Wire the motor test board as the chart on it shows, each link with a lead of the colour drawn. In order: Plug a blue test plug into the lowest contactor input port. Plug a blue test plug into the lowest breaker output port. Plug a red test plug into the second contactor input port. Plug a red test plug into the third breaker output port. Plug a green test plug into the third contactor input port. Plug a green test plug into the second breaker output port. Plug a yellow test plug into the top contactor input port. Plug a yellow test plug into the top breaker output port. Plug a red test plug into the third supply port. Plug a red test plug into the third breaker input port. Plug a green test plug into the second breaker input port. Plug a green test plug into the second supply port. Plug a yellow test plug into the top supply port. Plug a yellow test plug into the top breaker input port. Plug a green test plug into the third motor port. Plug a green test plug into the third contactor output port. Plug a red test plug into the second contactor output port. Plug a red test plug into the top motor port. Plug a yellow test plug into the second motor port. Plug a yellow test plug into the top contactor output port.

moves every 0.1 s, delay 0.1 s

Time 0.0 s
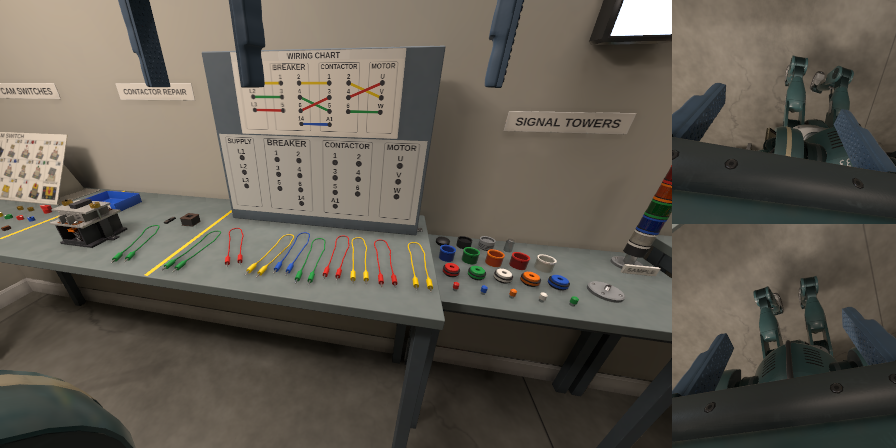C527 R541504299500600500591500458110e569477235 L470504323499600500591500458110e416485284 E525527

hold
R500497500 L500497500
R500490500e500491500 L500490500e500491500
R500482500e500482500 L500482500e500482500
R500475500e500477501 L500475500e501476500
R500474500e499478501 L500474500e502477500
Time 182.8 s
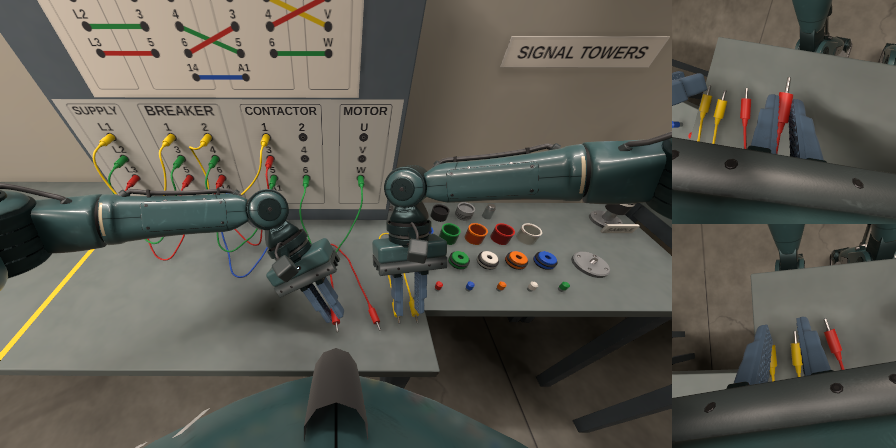C544 R529615310508586450401501485026e591540306 L499616309555572457418556489012e406558303 E500544

R468508509 L495499500501500489500
R481505508500498500500 L498500500501500495500
R492502505
hold
hold
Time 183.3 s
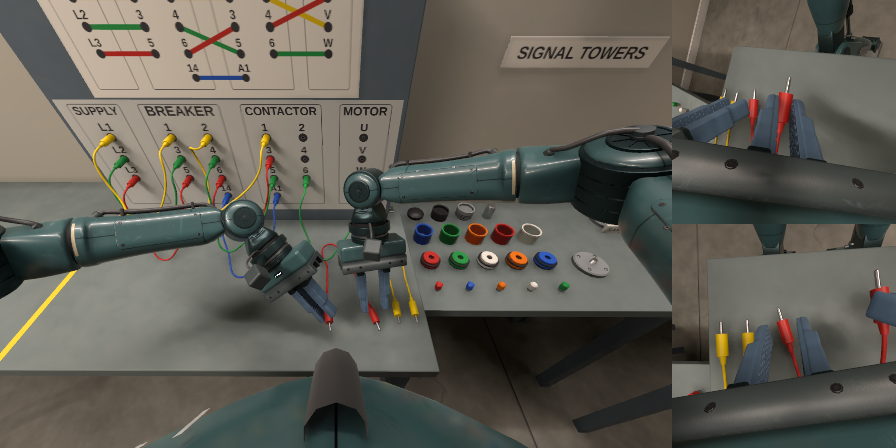C544 R517618313510586450402500481026e577544312 L497615309565564459427567490012e398563297 E500544

hold
R501503500501498500500
R502507500501495500500
R502512499500493500500
R502515499500493500500
R501516499
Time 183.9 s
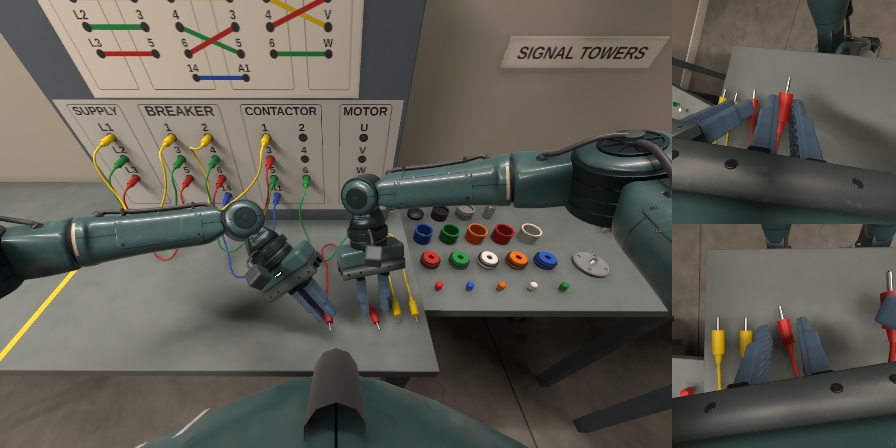C544 R518621313513587452403500474026e576546312 L497616309564565459426567490012e398563297 E500544

R500515500
R500511500e498503500
R500507500
hold
hold
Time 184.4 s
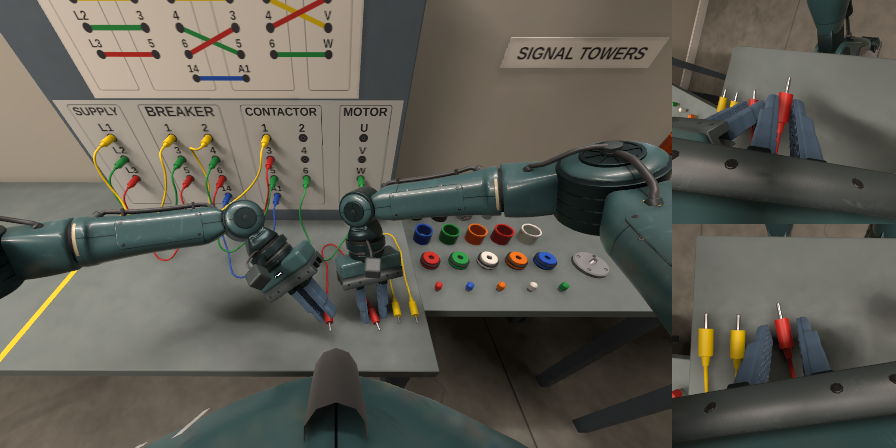C544 R518627313514587452404500472026e574549312 L497616310564565459426567490012e398563297 E500544

hold
R500502500500500500474 L500500500
hold
hold
hold
hold
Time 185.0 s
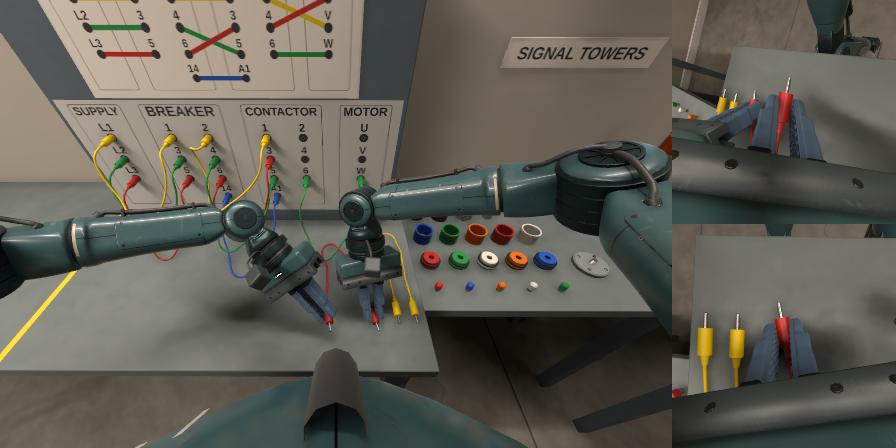C544 R518627313514587452404500471013e574549312 L497616309564565459426567490012e398563297 E500544

hold
R501497497 L499495500
R502489493500501500500 L497485499499500501500
R505473490500506500500 L495474497499499505500
R511457488500513500500e531474492 L492464496498497510500e497488501
R517450489500520500500e541469486 L492463496498495515500e499463507
R521449492499524501500e545471480 L492468496497494519500e505456511
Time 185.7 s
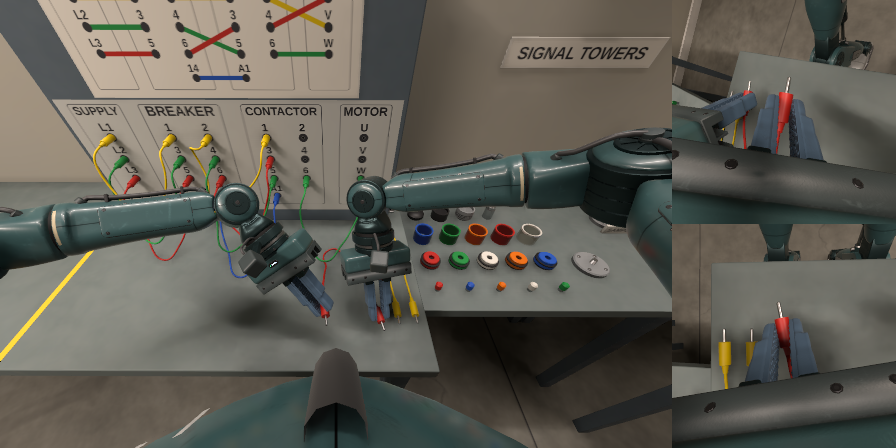C544 R520617309510587452402500480012e581543310 L495606308561568459422562488012e396559297 E500544

R521452496499528501500e545476476 L493472498496490520500e507459511
R518457499499531500500e542480473 L494476500494485519500e506470506
R512462502499535500500e537483472 L494478503494478517500e502471502
R508468504499537500500 L495480504493473515500e498474497
R504474506499538500500 L495481506493468512500e494477493
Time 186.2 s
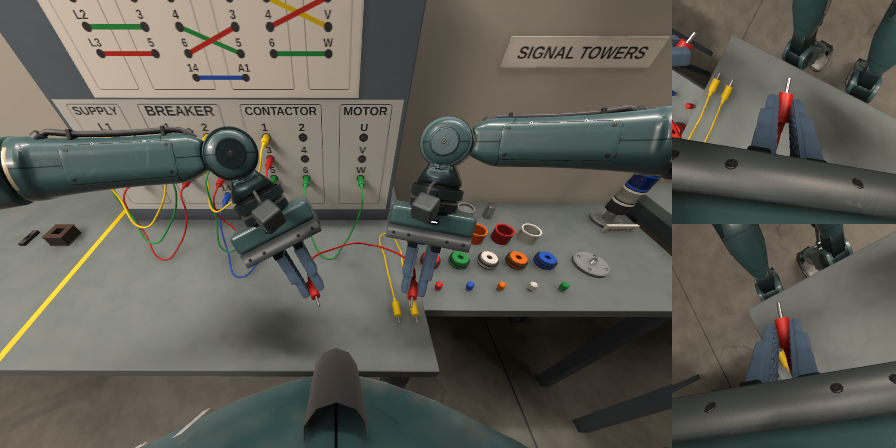C544 R530593308484587453405500531012e603530298 L491591308545582464412532464012e398539300 E500544

R500478507500538500500 L496482507493465510500e493477491
R498482508500539500500 L496484509493463508500
R496483510500539500500 L496485510492461506500
R496485511499539501500 L495486512493461504500
R495486513499538501500e511490481 L495487513493461503500e491481487
